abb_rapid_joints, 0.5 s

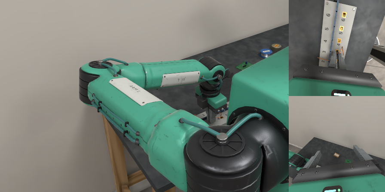R joints 31 69 29 134 -98 95 14, 441 -419 1337, 87 17 -47, 29 -93 21, 110. L joints 84 2 -105 98 -98 69 0, 437 -139 889, -2 -11 -99, -99 14 0, 5. Torso joints 676. Camera -109 493 1601, 67 -44 -59, -58 -81 -6
T_ROB_R: MoveAbsJ [30.7,68.6,29.1,133.8,-97.7,95.0,13.8], vmax, fine, tool0;
T_ROB_R: g_MoveTo 110.0;
T_ROB_L: MoveAbsJ [84.2,1.9,-104.9,98.2,-98.4,69.4,0.2], vmax, fine, tool0;
T_ROB_L: g_MoveTo 5.1;
Set_torso [676.3];

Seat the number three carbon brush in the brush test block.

T_ROB_L: MoveAbsJ [83.7,1.8,-105.3,98.0,-98.8,69.0,0.2], vmax, fine, tool0;
T_ROB_L: g_MoveTo 4.4;
